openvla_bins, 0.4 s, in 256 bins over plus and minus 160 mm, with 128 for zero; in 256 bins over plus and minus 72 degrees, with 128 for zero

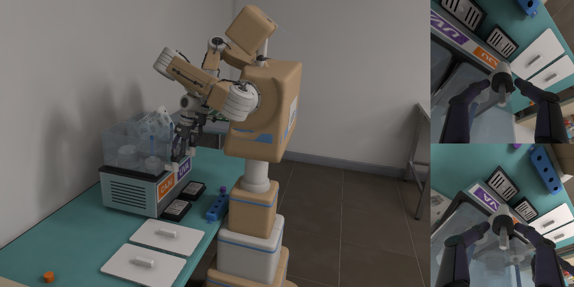R -104 -8 1625, -29 93 25, 40 35 -85, 43, tips 0 -30 146, 0 29 147. L -165 56 1464, -28 93 25, 40 35 -85, 43, tips 0 30 146, 0 -30 147. Base. Camera 868, 3 -93 -37

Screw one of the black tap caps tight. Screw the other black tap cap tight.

128 129 127 128 128 128 87 128 128 128 128 128 128 127 128 127 128 128 128 87 128 128 128 128 128 128 128 128 128
